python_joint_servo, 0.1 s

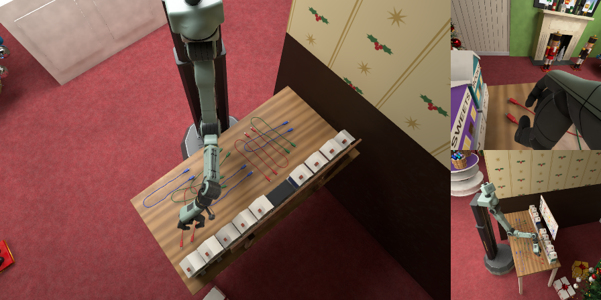R joints 11 23 86 -34 -83 91, 704 -233 97, 43 -2 -90, -11 -99 -3, 10, tips 22 36 128, 24 77 131, 8 52 90, -13 48 80. Torso joints 665. Base. Camera 922 -72 1485, -38 6 -92, 24 97 -4
arm.servo_j([0.195, 0.406, 1.507, -0.588, -1.447, 1.581])
arm.gripper.move(0.010)
arm.move_thumb(0.022, 0.036, 0.128)
arm.move_index(0.024, 0.077, 0.131)
arm.move_middle(0.008, 0.052, 0.090)
arm.move_ring(-0.013, 0.048, 0.080)
torso.move(0.665)
base.move(0.000, 0.000, 0.000)

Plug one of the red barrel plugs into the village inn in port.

arm.servo_j([0.193, 0.404, 1.512, -0.588, -1.451, 1.580])
arm.move_thumb(0.022, 0.035, 0.128)
arm.move_middle(0.008, 0.053, 0.089)
base.move(0.009, 0.000, -0.025)
